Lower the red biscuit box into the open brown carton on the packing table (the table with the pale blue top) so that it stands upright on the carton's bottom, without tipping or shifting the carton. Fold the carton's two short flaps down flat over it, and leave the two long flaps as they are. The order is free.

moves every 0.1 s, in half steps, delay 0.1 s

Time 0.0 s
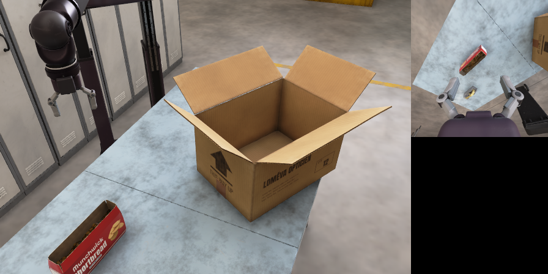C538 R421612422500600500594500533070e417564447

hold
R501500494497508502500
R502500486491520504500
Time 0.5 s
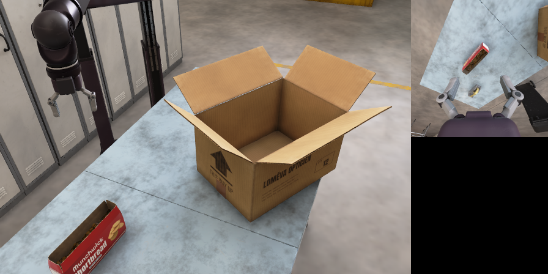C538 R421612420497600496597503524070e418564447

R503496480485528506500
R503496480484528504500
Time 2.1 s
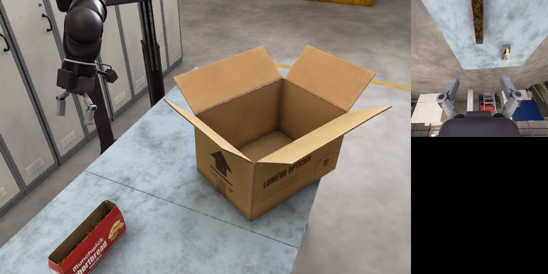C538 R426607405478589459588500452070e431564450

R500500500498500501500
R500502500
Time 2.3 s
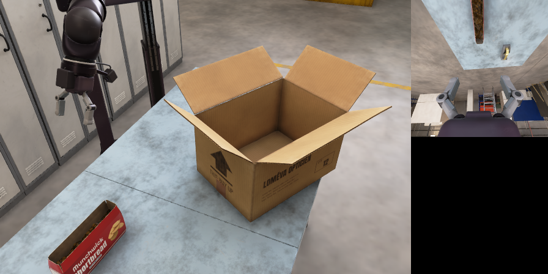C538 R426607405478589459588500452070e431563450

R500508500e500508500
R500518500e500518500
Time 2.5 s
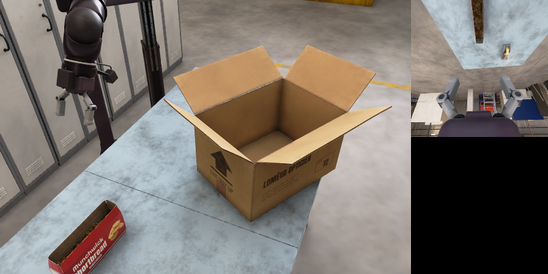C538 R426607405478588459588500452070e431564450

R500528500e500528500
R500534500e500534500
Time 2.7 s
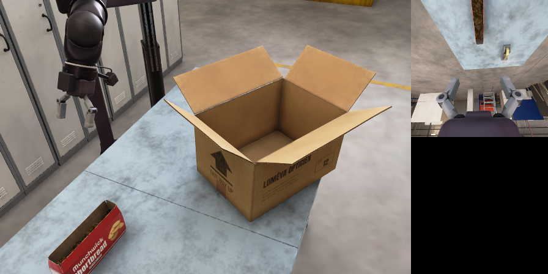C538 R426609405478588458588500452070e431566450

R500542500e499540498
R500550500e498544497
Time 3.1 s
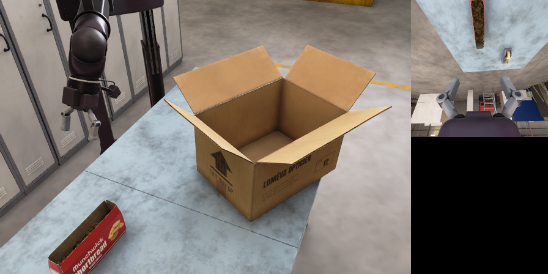C538 R426618405478589459588500452070e431574450

R500556500e498544497
R500554500e499544498
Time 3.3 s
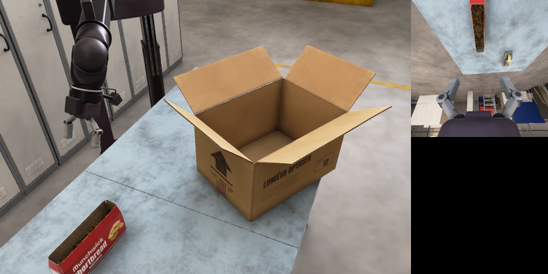C538 R426624405478589460588500452070e431579449

R500554500e500544500
R500554500e500544500
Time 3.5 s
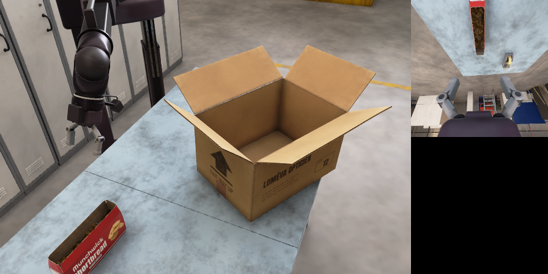C538 R426629405478589460588500452070e431584449

R500554500e500544500
R500554500e500544500
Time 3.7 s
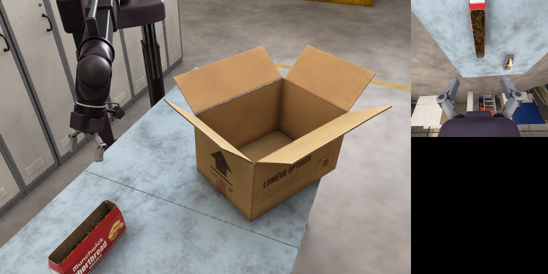C538 R426634405478589460588500452070e431589449

R500554500e500544500
R500554500e500544500
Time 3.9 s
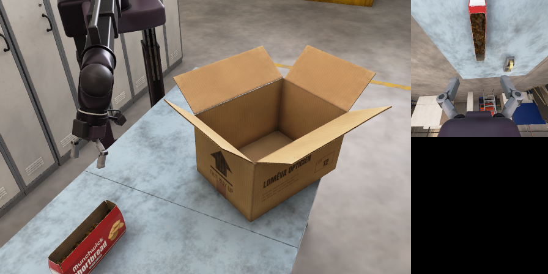C538 R426639405478589460588500452070e431594449

R500554500e500544500
R500552500e500544500
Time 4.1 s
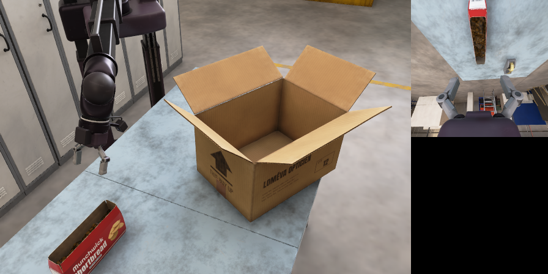C538 R426644405478589460588500452070e431599449

R500556500e499544498
R500556500e499544498
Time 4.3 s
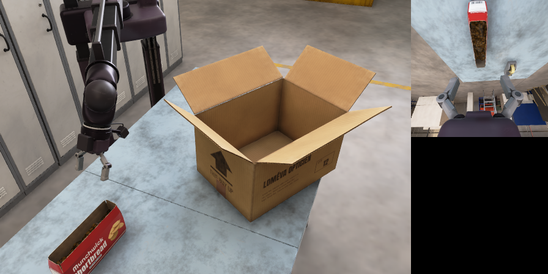C538 R426649405478589460588500452070e431604449

R500554500e500544500
R500554500e500544500
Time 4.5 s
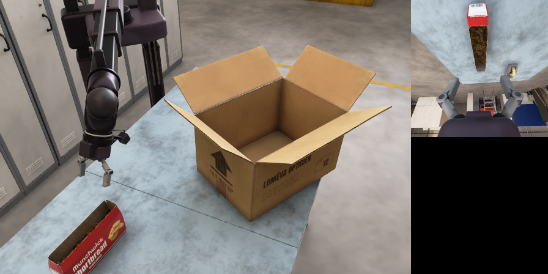C538 R426654405479589460588500452070e431609449

R500554500e500544500
R500554500e500544500
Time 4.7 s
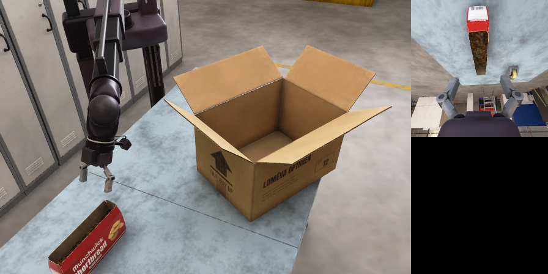C538 R426659405478589460588500452070e431614449

R500554500e500544500
R500556500e500544500
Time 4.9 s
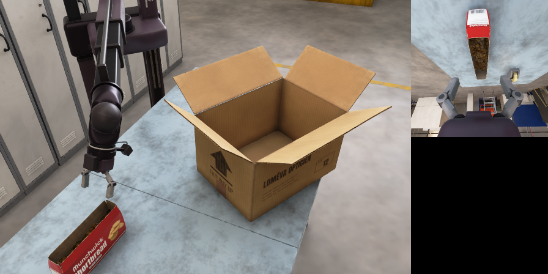C538 R426664405478589460588500452070e431619449

R500554500e500544500
R500552500e501544502
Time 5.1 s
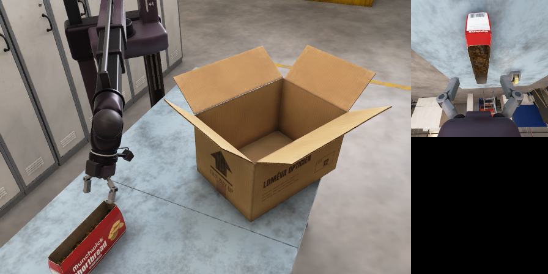C538 R426669405478589460588500452070e431624449

R500544500e502544503
R500534500e503538505
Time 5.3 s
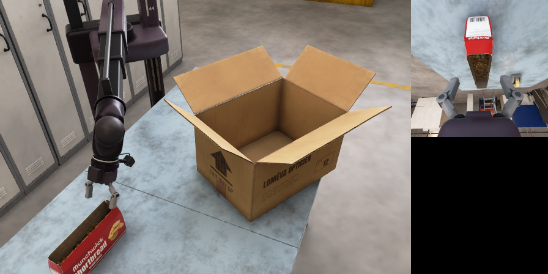C538 R426674405478589460588500452070e431629449

R500522500e501524502
R500510500e501512502
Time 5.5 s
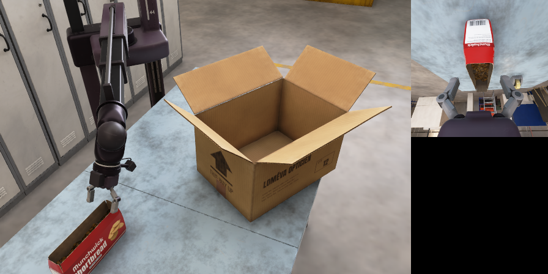C538 R426677405478588459588500452070e431633450

hold
hold
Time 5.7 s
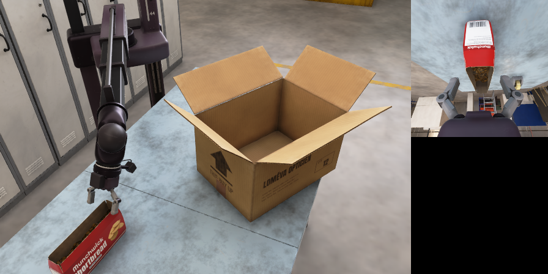C538 R426678405478588459588500452070e431635450

R500506500508500497500
R500512500514500492500
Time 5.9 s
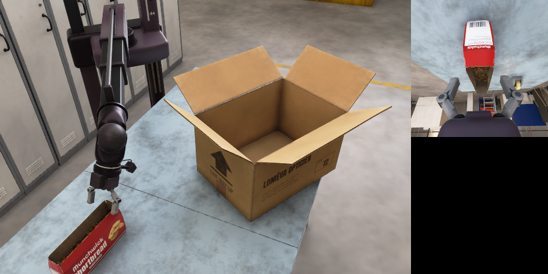C538 R426678405478589459588500452070e431635450

R500514497517500490500
R502512499516500491500
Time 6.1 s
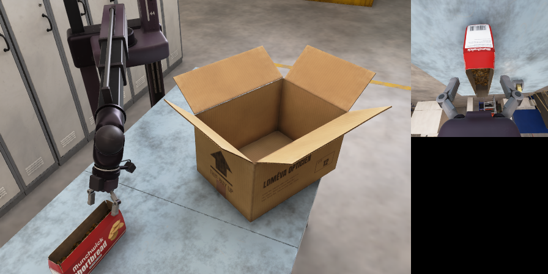C538 R426680405481592465588500452070e430635448

R500508500511500495500
hold
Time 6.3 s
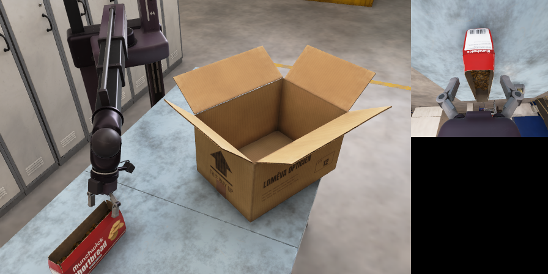C538 R426681405484594470588500452070e429635445

hold
R503500500500500500460
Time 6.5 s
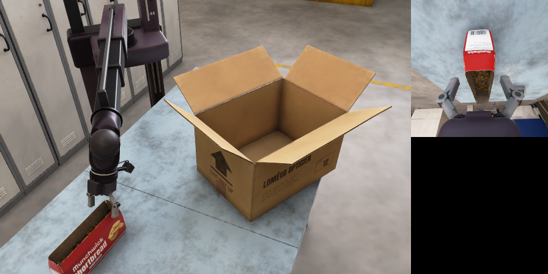C538 R426681405484594471588500452070e428635444

R503500500500500500460
R500500500500500500460
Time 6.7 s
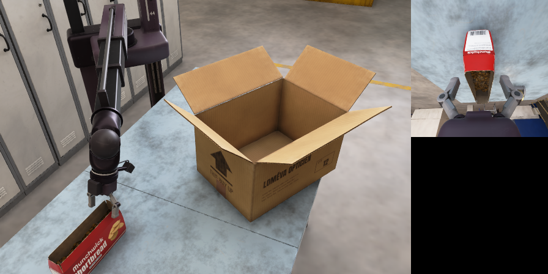C538 R426681405484594471588500452066e429635444

R500500500500500500460
R500500500500500500460
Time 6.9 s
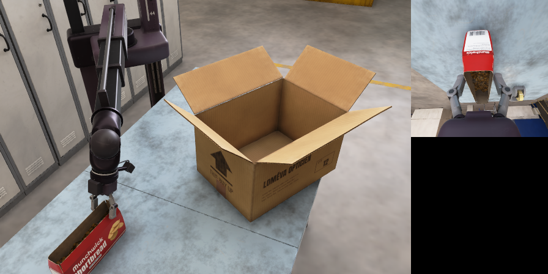C538 R426681405484594471588500452049e429635444

R499500498500500500490
R499500498500500500490
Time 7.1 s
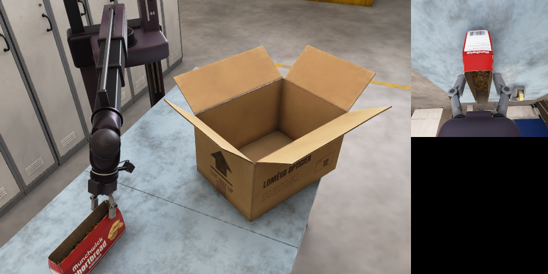C538 R426681405484594471588500452049e429635444

R499500498500500500490
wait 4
R499498498
R499494498
R500484500e501486502
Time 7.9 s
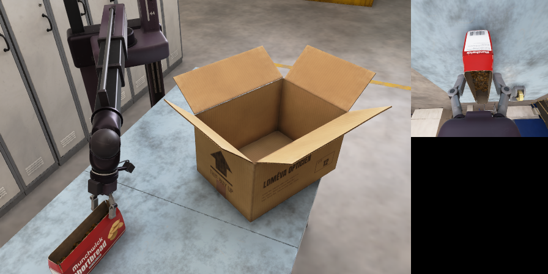C538 R426681405484594471588500452048e429635444

R501474502e501476502
R501466502e502468503
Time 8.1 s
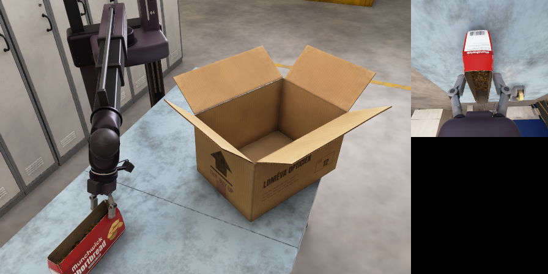C538 R426680405484595471588500452048e428633443

R500458500498500501500e501462504
R500450500e501456504
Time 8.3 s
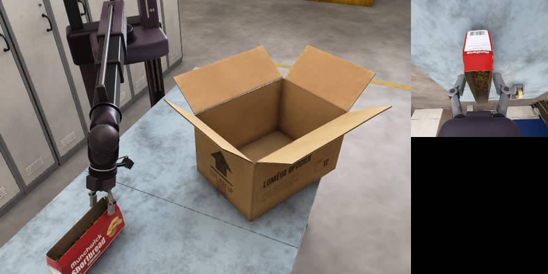C538 R426676405484594471588500452048e429630444

R500442500e502454506
R500440500e503456508
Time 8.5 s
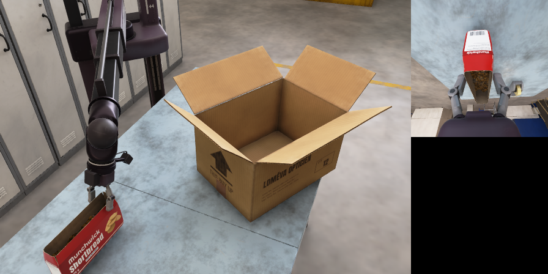C538 R426671405484594471588500452048e429625444

R500442500e502456506
R500442500e501456504
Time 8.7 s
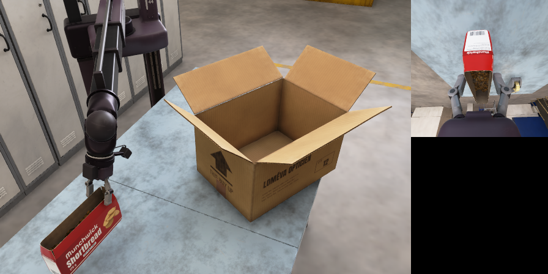C538 R426666405483594470588500452048e429620444

R498442501e500456503
R498440501e501456504
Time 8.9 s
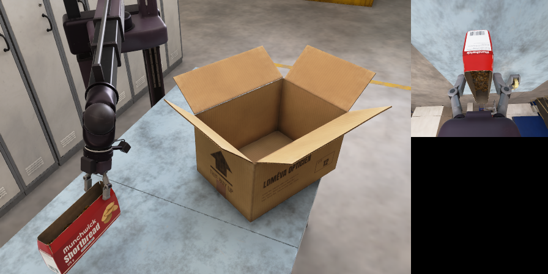C538 R426661405483594470588500452048e429615444

R500442500e501456504
R500440500502500499500e501456502
